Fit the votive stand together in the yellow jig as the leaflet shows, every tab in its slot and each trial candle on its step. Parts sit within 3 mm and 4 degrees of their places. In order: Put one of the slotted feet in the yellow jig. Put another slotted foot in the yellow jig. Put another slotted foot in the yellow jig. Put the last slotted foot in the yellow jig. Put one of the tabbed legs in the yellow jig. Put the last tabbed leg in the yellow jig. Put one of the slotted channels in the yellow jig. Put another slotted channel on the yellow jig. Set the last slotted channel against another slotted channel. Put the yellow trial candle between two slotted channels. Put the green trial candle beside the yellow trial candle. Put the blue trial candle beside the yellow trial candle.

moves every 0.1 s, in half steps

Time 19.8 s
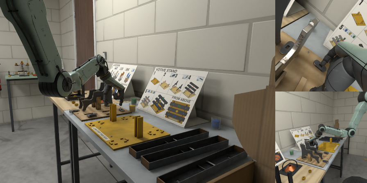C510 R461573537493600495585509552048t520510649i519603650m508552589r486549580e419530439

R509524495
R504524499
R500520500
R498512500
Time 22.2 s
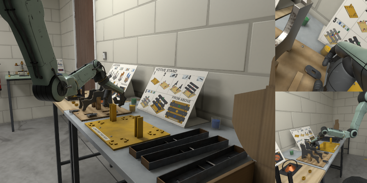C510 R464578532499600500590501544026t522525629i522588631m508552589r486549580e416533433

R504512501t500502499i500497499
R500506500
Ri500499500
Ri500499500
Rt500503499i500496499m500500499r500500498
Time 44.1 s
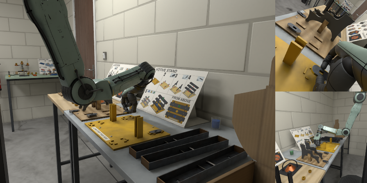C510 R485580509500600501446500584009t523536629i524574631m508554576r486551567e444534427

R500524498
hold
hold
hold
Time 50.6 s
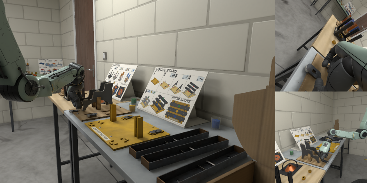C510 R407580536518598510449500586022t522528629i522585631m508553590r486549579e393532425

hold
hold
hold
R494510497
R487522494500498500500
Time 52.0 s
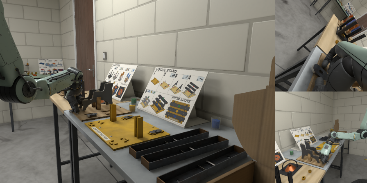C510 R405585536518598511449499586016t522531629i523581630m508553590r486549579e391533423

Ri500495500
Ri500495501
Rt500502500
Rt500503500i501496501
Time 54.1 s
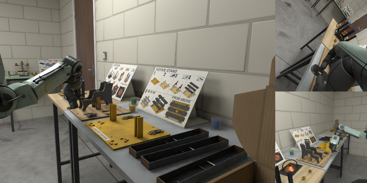C510 R415572501517598512449499586009t523536629i524574631m508554576r486551568e386538397

R544532411
R550526414498498500500
R555522418
R561518421
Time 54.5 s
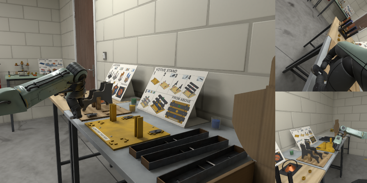C510 R425578482517598512448499585009t523536629i524574631m508554576r486551568e380539388

R566514424498498500500
R570510425
R574506429
R577504434498498498500
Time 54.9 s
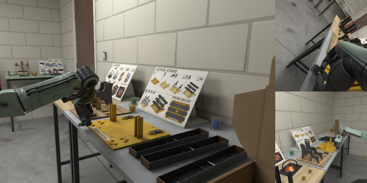C510 R440580465517598513447498585009t523536629i524574631m508554576r486551568e380539389

R581500436
R583498436
R581498436496498499500
R583500436
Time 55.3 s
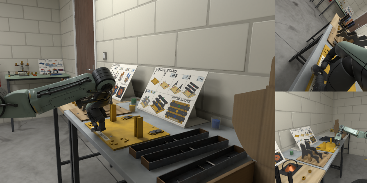C510 R458580451517598513446498584009t523536629i524574631m508554576r486551568e389538392

R583500438
R581502440
R572504445
R558506455
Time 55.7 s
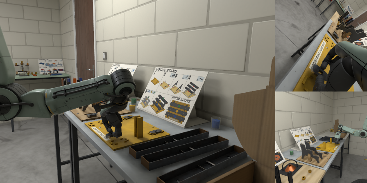C510 R475581438517598513446498584009t523536629i524574631m508554576r486551568e403536393

R538506473
R518506486
R507504495
hold
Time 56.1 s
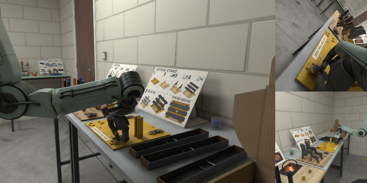C510 R480583433517598512446499584009t523536629i524574631m508554576r486551568e407535393

hold
R500500502500502500500
R497502504500506500500
R497504504500506500500
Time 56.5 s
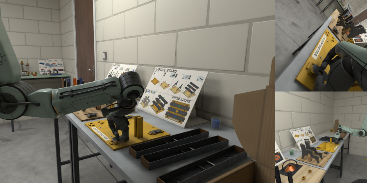C510 R480583434517598512447499585009t523536629i524574631m508554576r486551568e406536393

R497504504500504500500
R499508504
R500510502
R500512500
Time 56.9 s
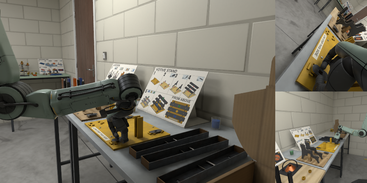C510 R480585434517598511449499586009t523536629i524574631m508554576r486551568e405536393

R500510500
R500506500
hold
hold
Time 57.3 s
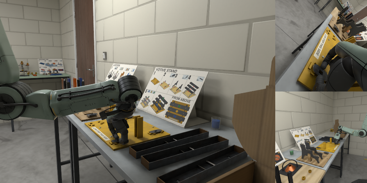C510 R480586434517598511449499586009t523536629i524574631m508554576r486551568e405536393

Rt501505498i501494498
R500500500t499500500i500499500
Rt500499500i500501500
R500500500
R500498500t500498500i500501500
Ri500501500
R500498500t500494502i499506500m500500501r500500501
R500496500t500493500i499509500m500499506r500498505
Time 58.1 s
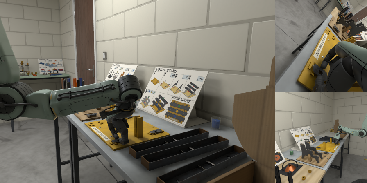C510 R480585434517598511449499586014t523532630i524577631m508554576r486551568e405536393

Rt500496499i499507499m500500507r500499506
R500496500m500500507r500499506
R500486500m500500507r500499506
R500476500m500499506r500499505
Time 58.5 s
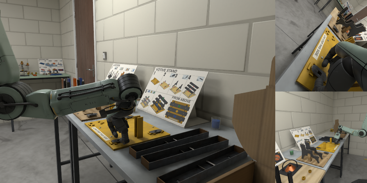C510 R480584434517598511449499586021t522528629i523584630m508554585r486550575e405536393

R500462500r500499504
R500454500m500499502
R500460500
R500472500r500500501
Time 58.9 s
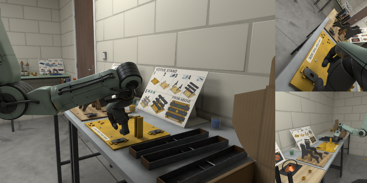C510 R480575434518598511449499586021t522528629i523584630m508553589r486549579e407536393

R500486500
R500496500
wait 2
Ri500500501
Rt500498505i498504507
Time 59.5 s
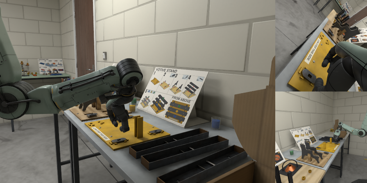C510 R480573434517598511449499586021t522528629i523584631m508552589r486549580e407535393

Rt500487515i497517516
Rt500475520i496531518
Rt499465514i499531511
Rt497471504i500523501
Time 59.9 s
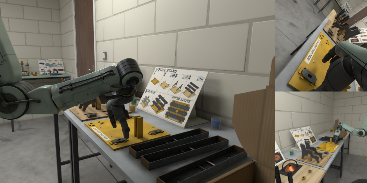C510 R480573434517598511449499586068t522498650i519619650m508552589r486549580e407535393

Ri501510498
Ri500504499
hold
hold
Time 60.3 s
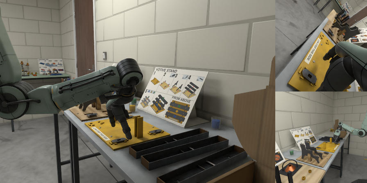C510 R480573434517598511449499586082t520487647i520625648m508552589r486549580e407535393

R490492517t500508501i500490502
R479486538t500512501i500488501
R463492564500500502500t500514501i500490501
R451502584499500504500t500512500i500493500
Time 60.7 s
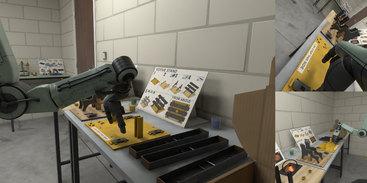C510 R474571445516598511449499586063t520500649i520613650m508552589r486549580e405536395

R446506592497500506500t500511500i500492500
R445508594497498506500t500511500i500490500
R447506594499498508500t500511500i500489500
R449502596499500508500t500511500i500489500
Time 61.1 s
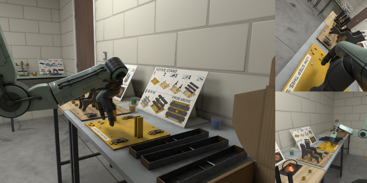C510 R462573466511599507448499586044t520514649i520601650m508552589r486549580e401536399

R449498596499500508500t500510500i500489500
R449498596499498510500t500509500i500489500
R451498598499498510500t500509500i500489500
R453496599499498508500t500499500i500498500
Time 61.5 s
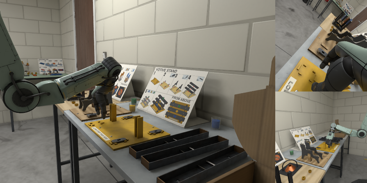C510 R450573487505600505448499585026t520525649i520587650m508552589r486549580e403535407

R453496599499498508500t500505499i500493499m500500499r500500498
R453498597499498508500t500499500i500498500m500500501r500499500
R456502587499500508500t500503500i500496500
R464506572499500506500t500503500r500500501
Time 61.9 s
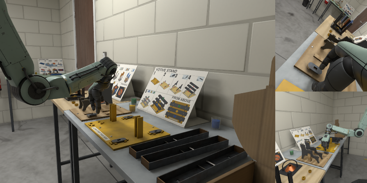C510 R440573507500600502447498585024t520525648i520585650m508552590r486548580e406532418

R478508547t500505499i500495499m500500499r500501500
R489508523t500511498i501489498m500500496r500501497
R497504508t500500501i500501500m499500500r501500500
Rt500501500i500498500m500500501
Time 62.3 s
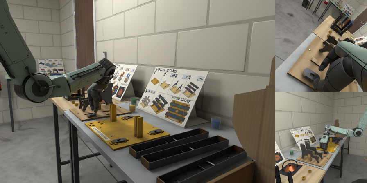C510 R438574512499600502447498585015t520531648i520580649m508552588r487549578e407530421

Rt500496501i499506501r500500502
hold
hold
R493510495
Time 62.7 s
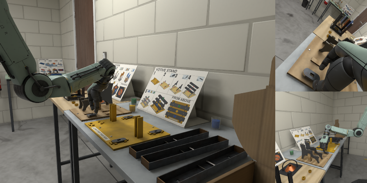C510 R438574512499600503447497585019t520529648i520583650m508552589r487549580e407531421

R485520490500500502500
R487526490
R493528493
R496518497
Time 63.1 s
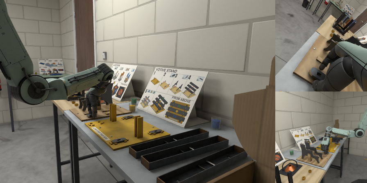C510 R435580510498600502447497585019t520529648i520583650m508552589r487549580e405532419

R498506500
hold
hold
Rt500501500i500499500
Rt500505500i501496500
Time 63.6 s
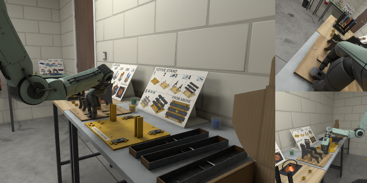C510 R435580510498600502447497585018t520530648i520583650m508552589r487549580e404532419

Ri500496500
Ri500496500
Rt500503500i500496500
Rt500503500i501496500
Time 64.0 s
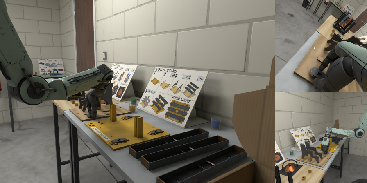C510 R435580510498600502447497585011t520535648i520578650m508552589r487549580e404532419

Rt500503500i501496500
Rt500499500i499500500
Rt500505499i500494499m500500499r500500499
Rt501512497i502488497m500500496r500500496
R500496498t501517495i503483494
R503484496m500500496r500500496
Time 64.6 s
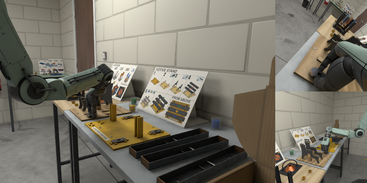C510 R435580510498600502447497585008t520537648i521575650m508552586r487549576e404532418

R505472491t501518495i502483495m500500496r500500497
R515476466t502517495m500500496r500500497
R526488437m500500496r500500497
R533496418m500500496r500501497
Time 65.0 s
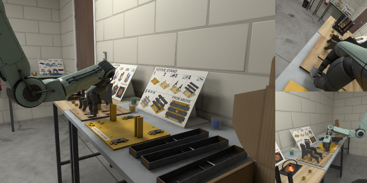C510 R440575500498600503447497585007t519537648i521575650m509552581r487549573e404533415

R536502410
R533508420m500500497r500501497
R526512437
R515514462m500501498r500501497
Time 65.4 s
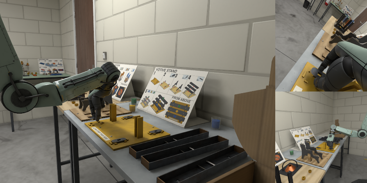C510 R446577484498600503447496585007t519537648i521575650m509553577r487550569e402535406

R506514485
hold
R500502500498498500500
hold
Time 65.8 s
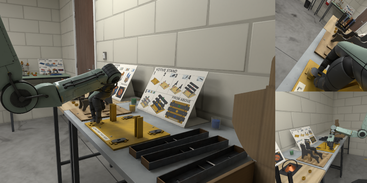C510 R446579483498600502446497584008t519537648i521575650m509554577r487551568e402535406

hold
R500500500500502500500
R500502502
R500506502
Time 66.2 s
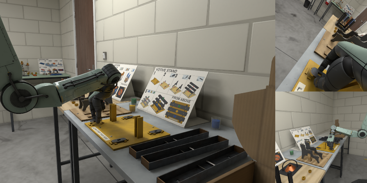C510 R446579484498600502447497585008t519537648i521575650m509554577r487551568e402535406

R500508500
R500510500
R500510500
R500506500
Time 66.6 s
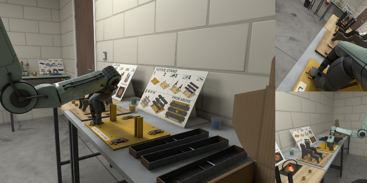C510 R446581484498600502447497585008t519537648i521575650m509554577r487551568e402535406

hold
hold
Rt501508498i501491498
R500500500t499500500i500499500
Rt500499500i500501500
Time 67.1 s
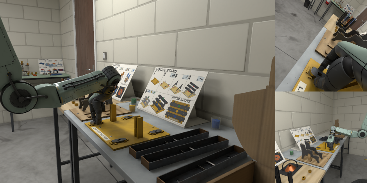C510 R446581484498600502447497585009t519537648i521576651m509554577r487551568e402535406

R500496500t500499500
R500486498t500499500
R500476498t500499500i500501500
R500472500t500495500i499505500m500500502r500499502
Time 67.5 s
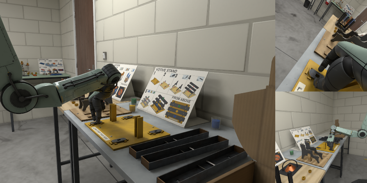C510 R446578483498600502447497585011t519535648i521577650m509553577r487551568e402535406

R500476500t500492500i499508499m500499506r500498506
R500484502t500494500m500499505r500499506
Rm499499508r500499507
R500500500t500499500i500501500m499500507r500499506
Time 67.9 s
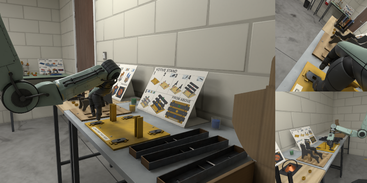C510 R446575484498600502447497585021t519528648i520585649m508552583r487549574e403535406

Rm499500506r500499505
Rm500500501
Rt500495501i500505502m500500504
Rt500483503i502514503m499505526
